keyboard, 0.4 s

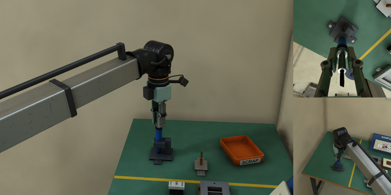R 25 526 944, 0 100 0, 50 0 -87, 19. Camera 1459, -1 42 91, 100 3 0

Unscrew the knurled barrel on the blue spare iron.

> z14
